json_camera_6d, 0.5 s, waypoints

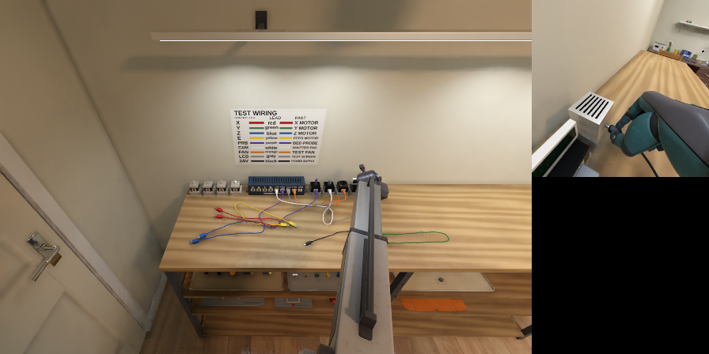R 531 81 1176, -2 43 90, 100 -2 3, 0, tips 18 41 122, 16 62 122, 7 33 71, -8 29 64, -17 31 57. Base. Camera 1704, 0 -77 -64
{"arm": {"position": [0.531, 0.081, 1.176], "rotation": [-0.037, -0.902, 0.430, 0.999, -0.024, 0.034], "gripper": 0.000, "thumb": [0.018, 0.041, 0.122], "index": [0.016, 0.062, 0.122], "middle": [0.007, 0.033, 0.071], "ring": [-0.008, 0.029, 0.064], "little": [-0.017, 0.031, 0.057]}, "base": [0.000, 0.000, 0.000]}

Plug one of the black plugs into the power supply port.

{"arm": {"position": [0.531, 0.079, 1.178], "rotation": [-0.037, -0.902, 0.430, 0.999, -0.025, 0.034], "gripper": 0.000, "thumb": [0.019, 0.049, 0.119], "index": [0.016, 0.055, 0.121], "middle": [0.007, 0.033, 0.071], "ring": [-0.008, 0.029, 0.063], "little": [-0.017, 0.031, 0.058]}, "base": [0.000, 0.001, 0.000]}
